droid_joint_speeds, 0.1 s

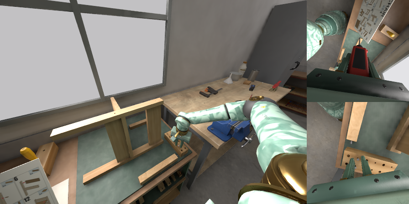R joints 85 68 -113 102 -121 69 -101, 400 -396 78, 0 0 -100, 87 49 0, 20. L joints 116 53 -72 90 -122 143 93, 451 280 526, 6 -27 -96, 98 20 0, 42. Torso joints 368. Base. Head -31 32. Camera 133 -46 657, 73 -44 -53, -51 -86 0

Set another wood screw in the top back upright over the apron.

[-0.07, -0.04, 0.00, -0.07, 0.00, -0.08, 0.03, 0.82, 0.00, 0.00, 0.00, 0.00, 0.00, 0.00, 0.00, 0.71, 0.000, 0.000, 0.000, 0.00, 0.00, 0.00]
